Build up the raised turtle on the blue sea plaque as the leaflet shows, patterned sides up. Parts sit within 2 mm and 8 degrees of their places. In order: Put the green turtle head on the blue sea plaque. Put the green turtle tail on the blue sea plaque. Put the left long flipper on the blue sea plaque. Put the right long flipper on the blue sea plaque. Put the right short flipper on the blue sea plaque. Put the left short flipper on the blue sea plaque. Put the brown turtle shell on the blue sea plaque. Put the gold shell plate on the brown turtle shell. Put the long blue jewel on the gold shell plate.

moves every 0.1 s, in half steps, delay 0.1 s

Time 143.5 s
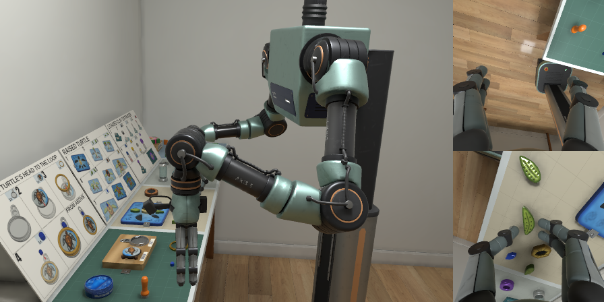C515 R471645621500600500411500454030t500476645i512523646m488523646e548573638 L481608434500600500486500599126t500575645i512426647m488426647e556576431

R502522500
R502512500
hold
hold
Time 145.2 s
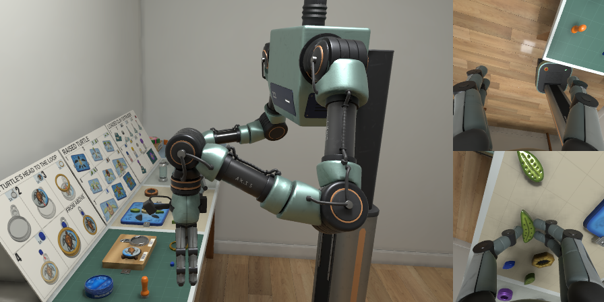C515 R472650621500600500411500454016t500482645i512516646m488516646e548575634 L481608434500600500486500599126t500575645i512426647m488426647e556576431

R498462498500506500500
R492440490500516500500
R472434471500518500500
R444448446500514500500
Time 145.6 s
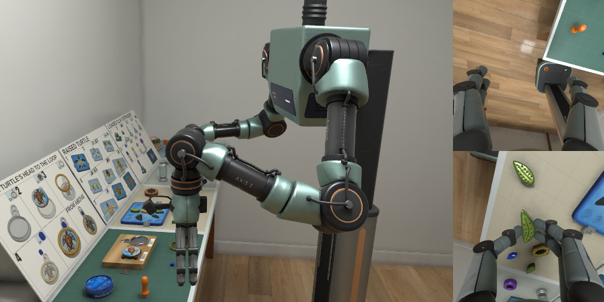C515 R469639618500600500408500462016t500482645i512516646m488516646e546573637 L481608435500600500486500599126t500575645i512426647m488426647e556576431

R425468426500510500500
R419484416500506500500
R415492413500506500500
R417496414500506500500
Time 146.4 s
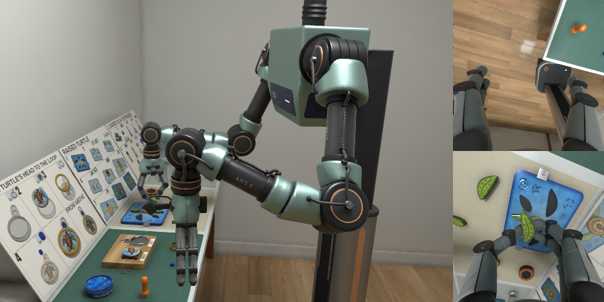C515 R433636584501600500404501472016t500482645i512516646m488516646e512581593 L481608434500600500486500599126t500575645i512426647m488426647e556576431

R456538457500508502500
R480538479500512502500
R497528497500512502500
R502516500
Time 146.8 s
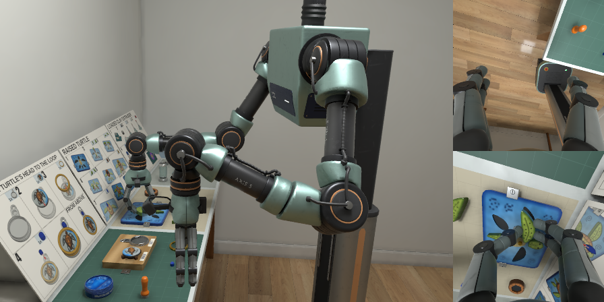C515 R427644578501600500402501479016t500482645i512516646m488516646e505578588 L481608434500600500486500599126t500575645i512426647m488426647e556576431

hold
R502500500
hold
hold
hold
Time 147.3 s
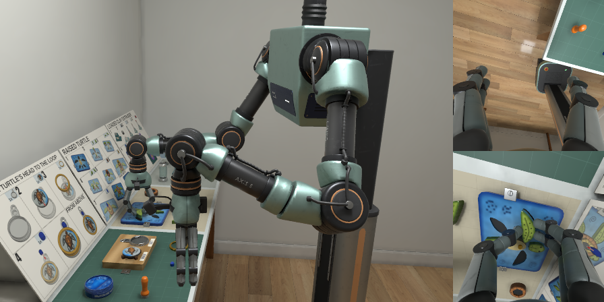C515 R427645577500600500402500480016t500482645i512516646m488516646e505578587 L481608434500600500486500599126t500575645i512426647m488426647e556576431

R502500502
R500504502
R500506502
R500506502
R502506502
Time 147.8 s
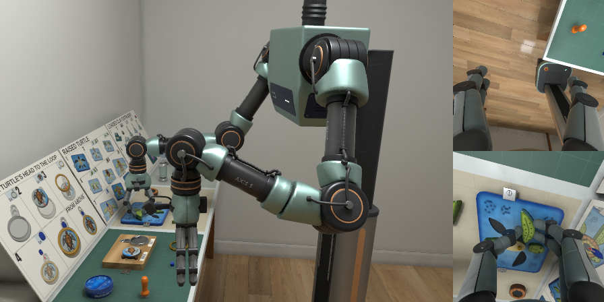C515 R426646578500600500402500480016t500482645i512516646m488516646e505577587 L481608434500600500486500599126t500575645i512426647m488426647e556576431

R502504500
R502504500
R502502500
hold
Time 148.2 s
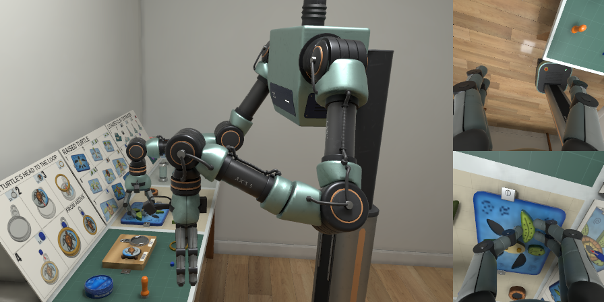C515 R426648578500600500402500480016t500482645i512516646m488516646e504577587 L481608434500600500486500599126t500575645i512426647m488426647e556576431

R502500500
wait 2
Rt500504498i500497499m500497499
Rt500499500i500499500m500499500
Rt500498500i500502500m500502500
Rt500498500i500503500m500503500
Rt500497500i500505500m500505500
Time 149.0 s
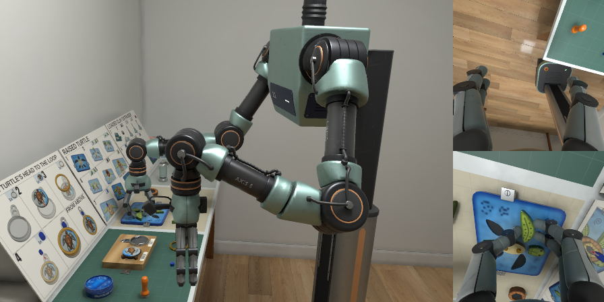C515 R426648578500600500402500480019t500481645i512516646m488516646e504577587 L481608434500600500486500599126t500575645i512426647m488426647e556576431

Rt500496500
Rt500496500i500504500m500504500
Rt500497500m500504500
R502492502t500498500
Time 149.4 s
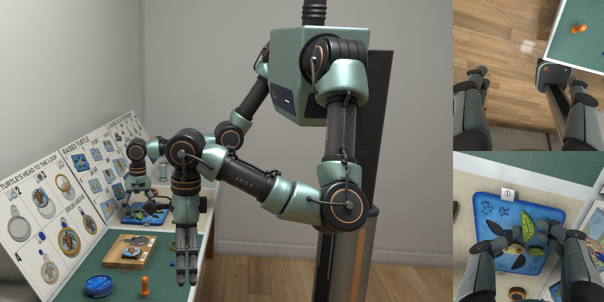C515 R426648578500600500402500480027t500477645i512521646m488521646e504577587 L481608434500600500486500599126t500575645i512426647m488426647e556576431

R502482502i500502500
R508462502500492502500t500501500
R520442502500476500500t500501500
R533442501500450500500
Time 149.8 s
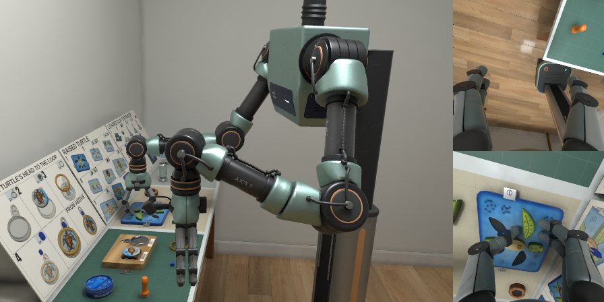C515 R427643578499600500403499475030t500476645i512523646m488523646e507579588 L481608434500600500486500599126t500575645i512426647m488426647e556576431

R543460501500422500500
R549480501500406498500
R553490500500400498500
R551494499500402500500
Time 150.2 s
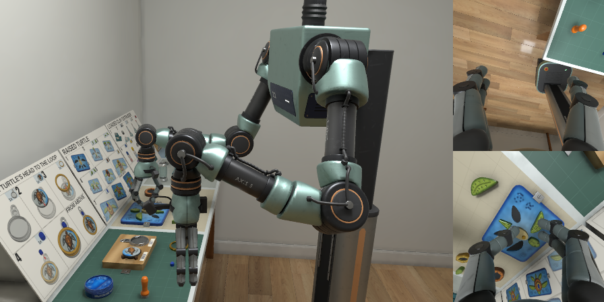C515 R435635578499600500427500431030t500476645i512523646m488523646e514582589 L481608434500600500486500599126t500575645i512426647m488426647e556576431

R553496502500398500500
R553498502500400498500
R553502502500402498500
R553504502500400500500
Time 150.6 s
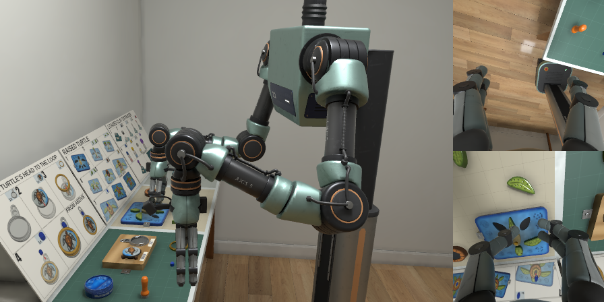C515 R446635577500600500493500400030t500476645i512523646m488523646e525585589 L481608434500600500486500599126t500575645i512426647m488426647e556576431

R553504502500398500500
R549506501502406500500
R545510500500414500500
R535518500500432500500
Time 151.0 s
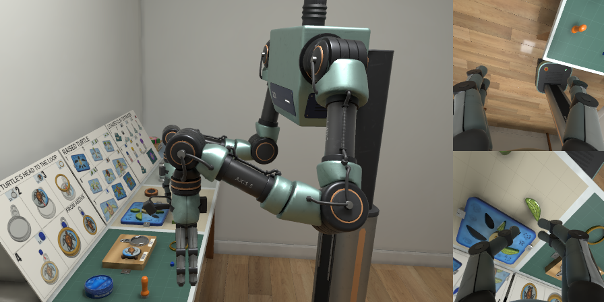C515 R458636577499600500567500426030t500476645i512523646m488523646e538588588 L481608434500600500486500599126t500575645i512426647m488426647e556576431

R522526501500454500500
R512526503500476498500
R505516503500490500500
R502504502
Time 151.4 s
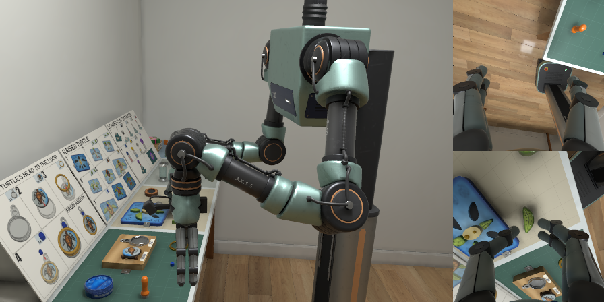C515 R462641577500600500586500449030t500476645i512523646m488523646e541588588 L481608434500600500486500599126t500575645i512426647m488426647e556576431

R502500500500500500500
hold
hold
hold
R502512502
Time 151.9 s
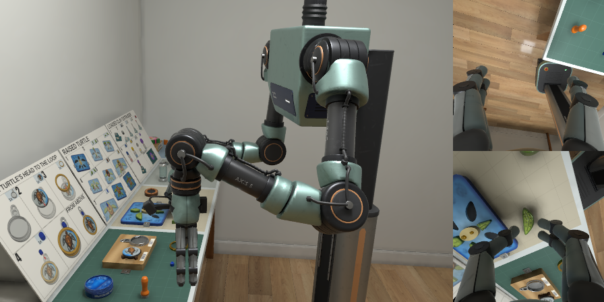C515 R462642577500600500586500450030t500476645i512523646m488523646e541588588 L481608434500600500486500599126t500575645i512426647m488426647e556576431

R502526502
R503534503
R502532502
R502522502
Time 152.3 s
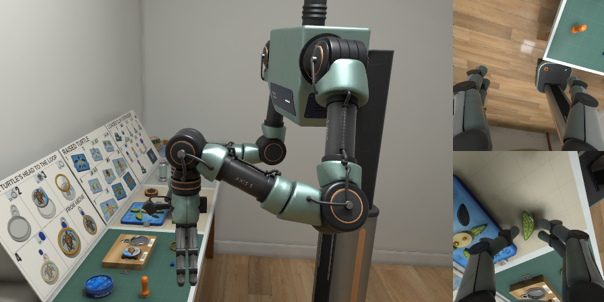C515 R463648577500600500586500450030t500476645i512523646m488523646e541588589 L481608434500600500486500599126t500575645i512426647m488426647e556576431

R502512500
hold
R502500500
hold
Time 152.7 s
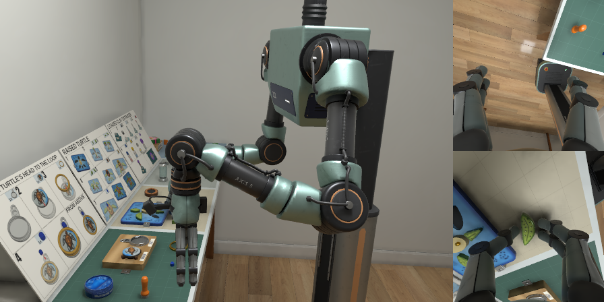C515 R463650577500600500586500450030t500476645i512523646m488523646e541588589 L481608434500600500486500599126t500575645i512426647m488426647e556576431

hold
Rt500504500i500496500m500496500
hold
Rt500504500m500496500
Rt500504500i500496500m500496500
Rt500504500m500496500
Rt500504500i500496500m500496500
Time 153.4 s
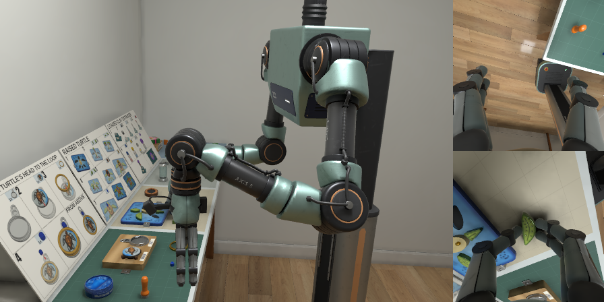C515 R462650577500600500586500450020t500482645i512518646m488518646e541588589 L481608434500600500486500599126t500575645i512426647m488426647e556576431

Rt500499500i500501500m500499500
Rt500503499i500498499m500498499
Rt500506498i500496499m500496499
Rt500510497i500494498m500494498
R502492502
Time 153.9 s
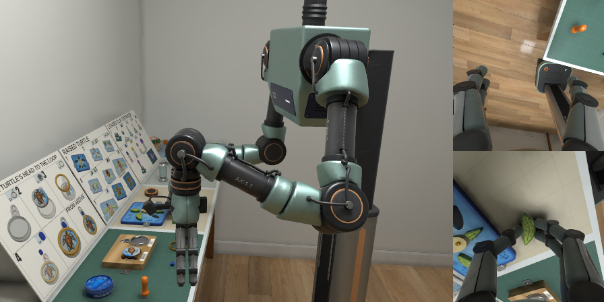C515 R462650577500600500586500450018t500482645i512518646m488517646e541588589 L481608434500600500486500599126t500575645i512426647m488426647e556576431

R502482502i500493498m500493498
R497462503500508500500
R490440508500524500500
R480438514500548500500
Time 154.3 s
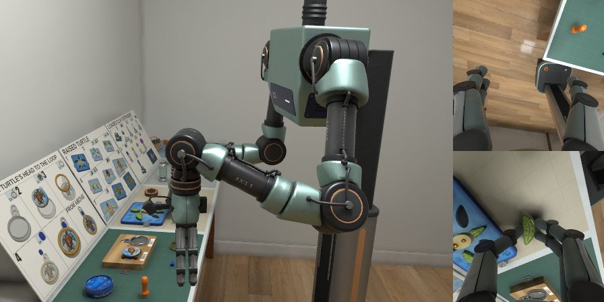C515 R462646578500600500585500448016t500484645i512517646m488517646e541588589 L481608434500600500486500599126t500575645i512426647m488426647e556576431

R473454521500574500500
R468474524500588500500
R461484528500592500500
R461488528500592500500
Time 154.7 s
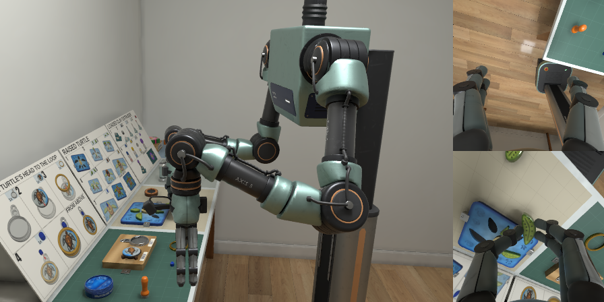C515 R457636581500600500551500414016t500483645i512517646m488517646e535587593 L481608434500600500486500599126t500575645i512426647m488426647e556576431

R461492528500592500500
R461494528500592500500
R461496528500594502500
R461498528500592502500
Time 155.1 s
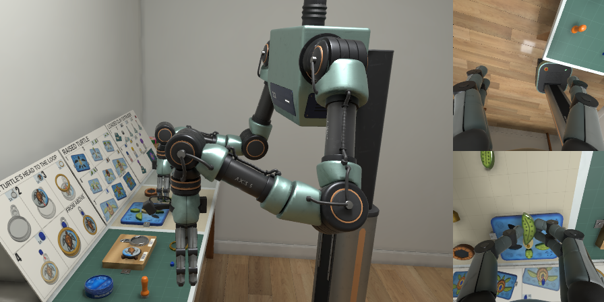C515 R448635587501600501484501401016t500483645i512517646m488517646e525585598 L481608434500600500486500599126t500575645i512426647m488426647e556576431

R461500528500590502500
R461502526500592502500
R461504528500592500500
R463506527500590500500
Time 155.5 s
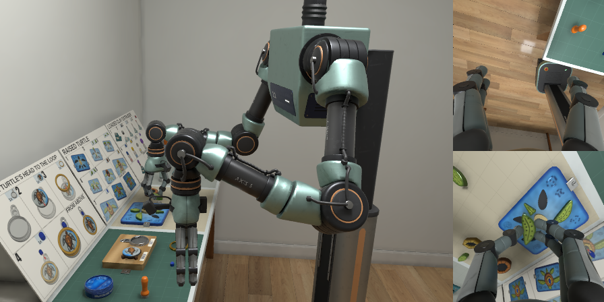C515 R438635594500600500419500441016t500483645i512517646m488517646e515581603 L481608434500600500486500599126t500575645i512426647m488426647e556576431

R461510528500594502500
R468516524500586502500
R475520519500578502500
R482526514500562500500
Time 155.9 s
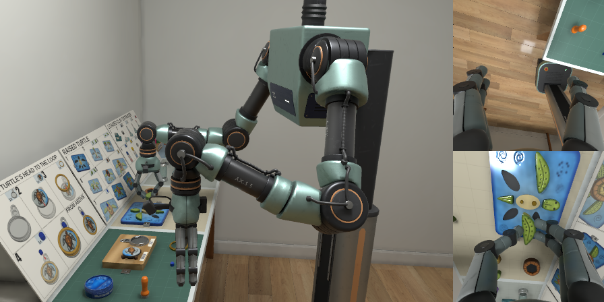C515 R430638599500600500400500496016t500483645i512517646m488517646e510579604 L481608434500600500486500599126t500575645i512426647m488426647e556576431

R490530508500542500500
R497526503502524502500
R502516500
R504506501500502500500
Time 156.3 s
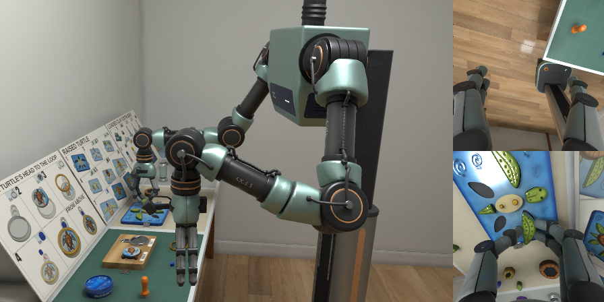C515 R427645601500600500405500531016t500483645i512517646m488517646e507577604 L481608434500600500486500599126t500575645i512426647m488426647e556576431

hold
hold
hold
R502502500500502502500
R504504501
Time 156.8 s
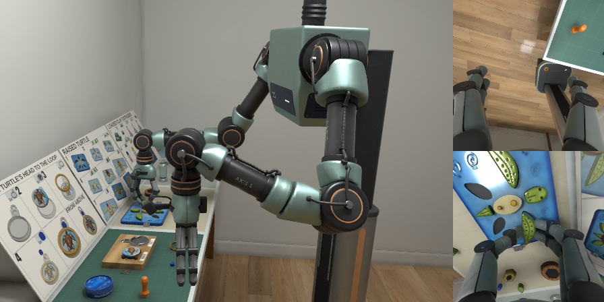C515 R428645601500600500405500531016t500483645i512517646m488517646e507577604 L481608434500600500486500599126t500575645i512426647m488426647e556576431

R504506501
R502506500
R502506498
R502506500
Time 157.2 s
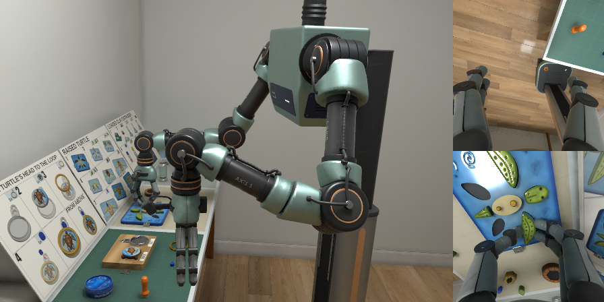C515 R428647601500600500405500532016t500483645i512517646m488517646e507577604 L481608434500600500486500599126t500575645i512426647m488426647e556576431

R502504500
R502502500
hold
hold
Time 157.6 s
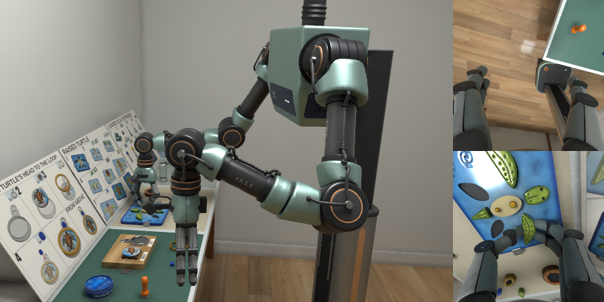C515 R428648601500600500405500532016t500484645i512517646m488517646e507577603 L481608434500600500486500599126t500575645i512426647m488426647e556576431

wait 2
Rt500504498i500497499m500497499
Rt500499500i500499500m500499500
Rt500498500i500502500m500502500
Rt500497500i500503500m500503500
Rt500496500i500504500m500504500
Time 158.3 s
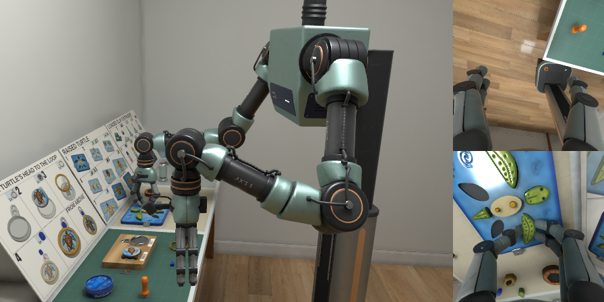C515 R428648601500600500405500532019t500482645i512519646m488518646e507577603 L481608434500600500486500599126t500575645i512426647m488426647e556576431

Rt500497500
Rt500497500i500501500m500503500
Rm500503500
R502492500
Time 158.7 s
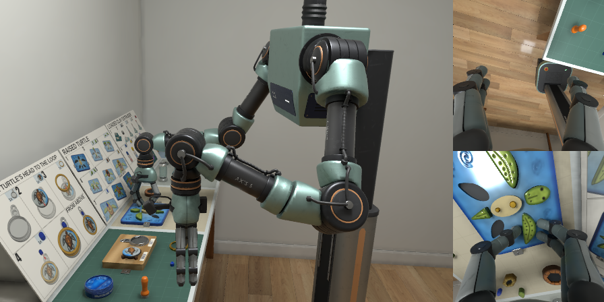C515 R428648601500600500405500532026t500478645i512521646m488521646e507577603 L481608434500600500486500599126t500575645i512426647m488426647e556576431

R502482500m500501500
R508464502500510498500t500499500m500499500
R520442501500526498500m500499500
R545440500500550500500
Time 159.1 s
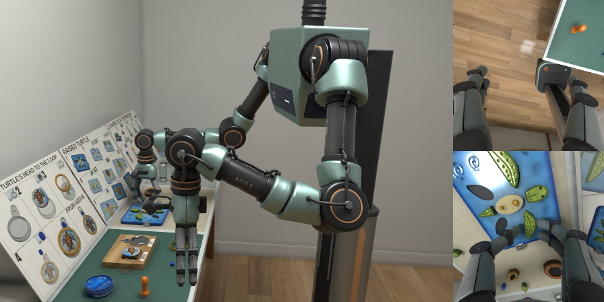C515 R429643601500600500407500538027t500478645i512521646m488522646e508578604 L481608434500600500486500599126t500575645i512426647m488426647e556576431

R582458502500574500500
R608476502500592500500i500501500
R615490501500596500500
R617498500500598500500
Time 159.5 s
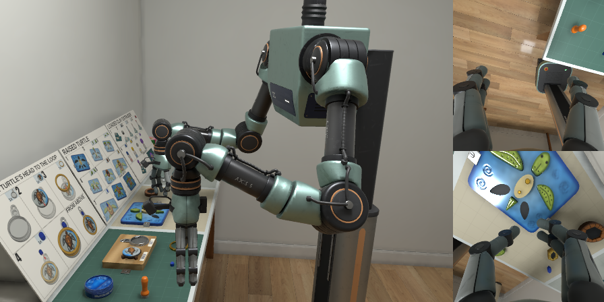C515 R450635601499600500449499586028t500477645i512522646m488522646e528583612 L481608434500600500486500599126t500575645i512426647m488426647e556576431

R616502502500598498500
R610504502498594500500
R600512502500586500500
R582518500500572500500
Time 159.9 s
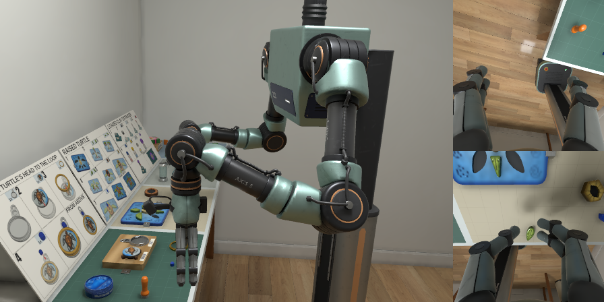C515 R471635601499600501509499600028t500477645i512522646m488522646e546583619 L481608434500600500486500599126t500575645i512426647m488426647e556576431

R551526499498552500500
R524528501498532500500
R508520502500514498500
R502508500500504498500
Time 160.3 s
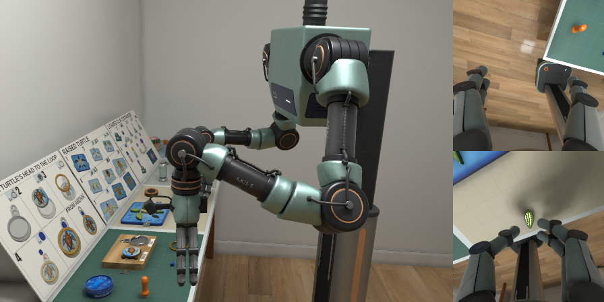C515 R480641600500600500542500591028t500477645i512522646m488522646e557581621 L481608434500600500486500599126t500575645i512426647m488426647e556576432

hold
hold
R503514503
R502528502500500502500
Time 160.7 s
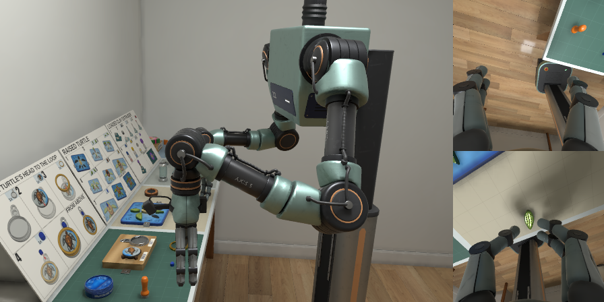C515 R480642600500600500542500591028t500477645i512522646m488522646e557581620 L481608434500600500486500599126t500575645i512426647m488426647e556576432

R502534500
R502534500
R502524500
R500512500
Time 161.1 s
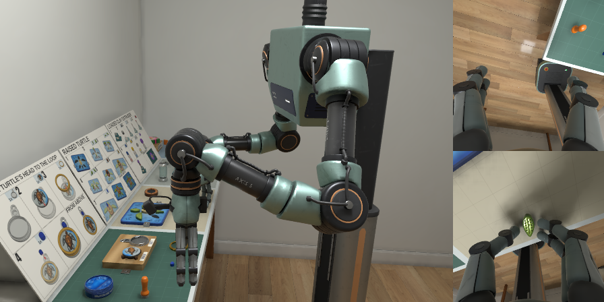C515 R480649601500600500542500591028t500477645i512522646m488522646e558582618 L481608434500600500486500599126t500575645i512426647m488426647e556576431

hold
R502500500
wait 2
Rt500503500i500496500m500496500
Rt500504500
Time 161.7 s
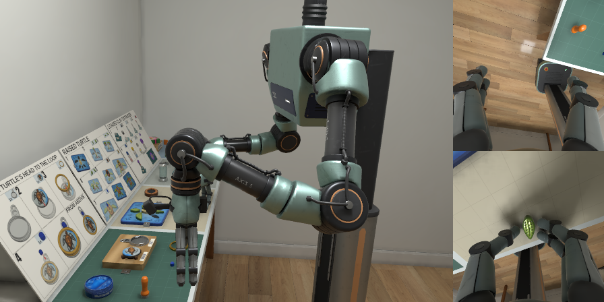C515 R480650601500600500542500591027t500478645i512522646m488521646e558582617 L481608434500600500486500599126t500575645i512426647m488426647e556576431

Ri500495500m500496500
Rt500504500i500495500m500496500
Rt500504500i500495500m500496500
Rt500504500i500495500m500496500
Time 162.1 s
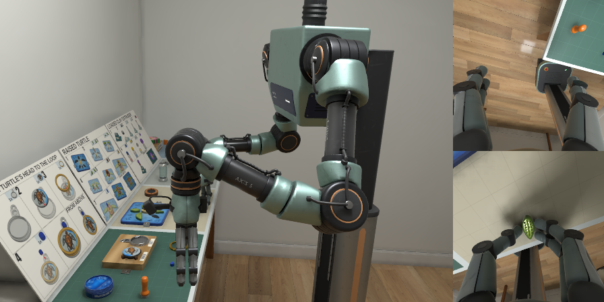C515 R480650601500600500542500591018t500482645i512517646m488517646e558582617 L481608434500600500486500599126t500575645i512426647m488426647e556576432

Rt500499500i500501500m500496500
Ri500501500m500496500
Rt500502499i500498499m500500499
Rt500507498i500494498m500499499
